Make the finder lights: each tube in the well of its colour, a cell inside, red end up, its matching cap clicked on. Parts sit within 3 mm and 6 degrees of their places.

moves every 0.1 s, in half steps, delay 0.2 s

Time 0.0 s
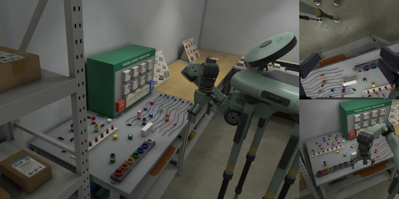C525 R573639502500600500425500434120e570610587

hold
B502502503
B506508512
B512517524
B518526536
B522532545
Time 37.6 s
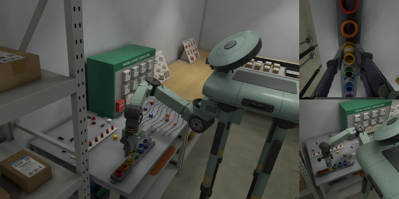C525 R491696491500600500412500547025e511635579

hold
hold
R500500500500500500513
hold
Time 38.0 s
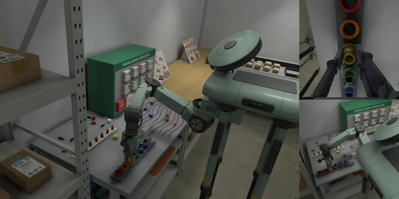C525 R491698491500600500412500547025e511636579

hold
hold
R500496500
R500468500
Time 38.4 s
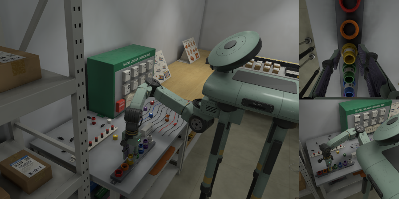C525 R491698491500600500412500547039e511636579

R503442507e509482504
R514442533
R529460564500500500506
R539476588
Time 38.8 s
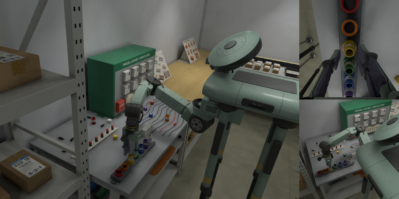C525 R492688494500600500412500547038e514633581

R543486595
R547492600500500498500
R547496600
R545498600
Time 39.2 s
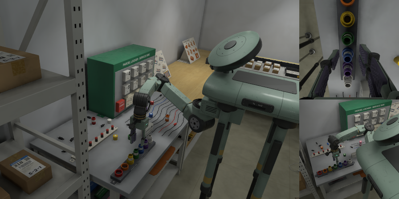C525 R501684513499600500412500547044e530634599

R546498604
R546498602e622508557
R546500602e633502549
R546502602e644494537
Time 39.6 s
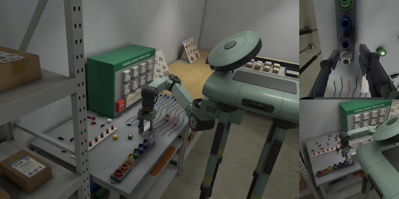C525 R511684535500600499412500547044e553639613

R547502600e640502524
R545502600e643496510
R546504602e638506499
R547504600e637498487
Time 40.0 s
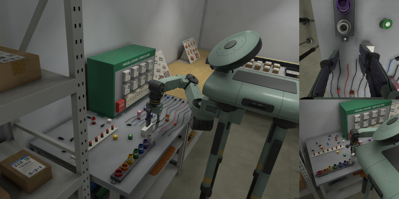C525 R522684559500600499412500547044e584639619

R547504600e626504479
R546506602e618496469
R544508602e602506468
R543508599e588502465
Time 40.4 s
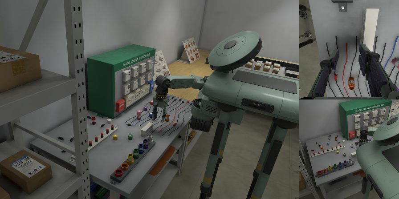C525 R531685578500600499412500547044e612640614

R545510600e580500462
R545514600e565508467
R543518597
R536522582
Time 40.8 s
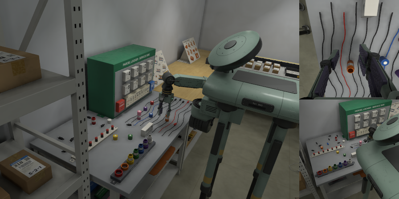C525 R542688602500600499412500547044e629642607

R528526560
R514518533
hold
hold
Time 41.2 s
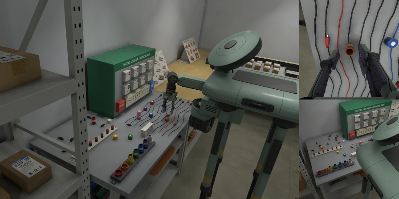C525 R547692612500600499412500547044e635647604

hold
R498524500
R496546499
R498550500
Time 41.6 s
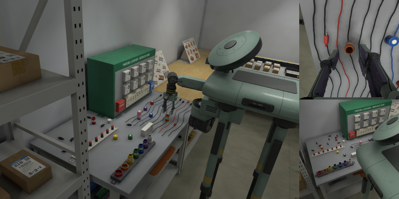C525 R546696612500600500412500547044e635648604

R500538500500500500477
R500522500
R500510500
hold
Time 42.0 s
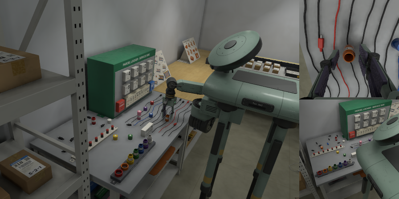C525 R546702612500600500412500547041e636652605

R500500500
hold
hold
hold
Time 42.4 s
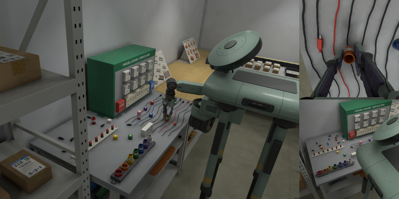C525 R546703612500600500412500547025e636652605

hold
R500480500
R497460495
R489442473
R477438449
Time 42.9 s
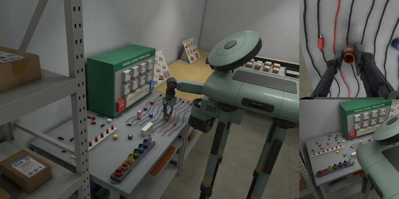C525 R546699612500600500412500547025e635650605

R467444427
R459456413
R456466406
R457472405
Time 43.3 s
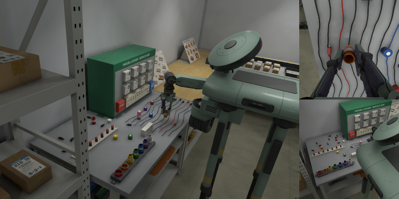C525 R539687598500600501412500547025e628641608

R457476405
R455478404
R453480402e417446509
R455484402e404466513
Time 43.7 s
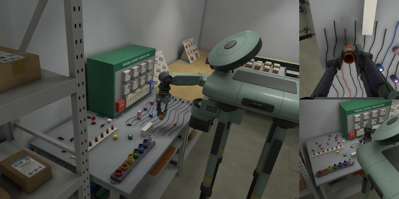C525 R529681575501600501412500547025e613631611

R455486402e390480514
R453488400e378490512
R453488400e369496504
R453490400e360506497
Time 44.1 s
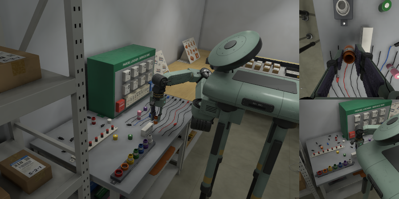C525 R521678557501600500412500547025e590624614

R453492402e358512488
R455494402e365506473
R455496402e367506459
R455498404e379504451
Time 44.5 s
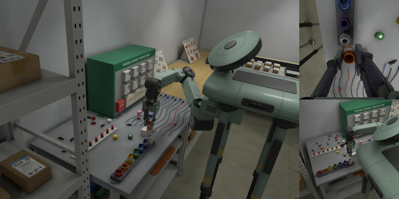C525 R511676536501600500412501547025e560625611

R453502400e385498440
R455504402e390510435
R455506404e401510429
R455510404e417498424
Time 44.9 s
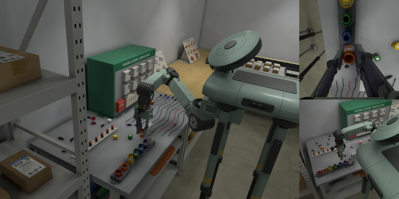C525 R501676515501600500412501547025e534625598

R455514404e424496417
R455518404e420524418
R456530408e425536419
R459542415e441528424
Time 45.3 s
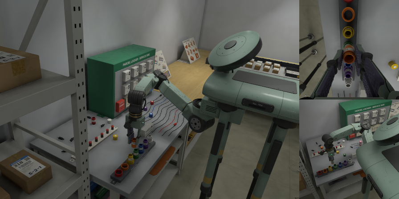C525 R491679494501600500412501547025e516627581

R471550438
R482552464
R490534486
R494514497
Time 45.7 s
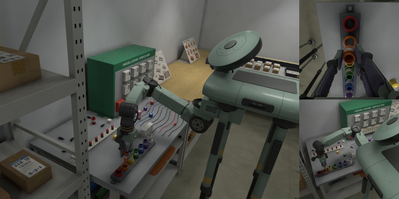C525 R485689480501600500412500547025e506632568

hold
hold
hold
hold
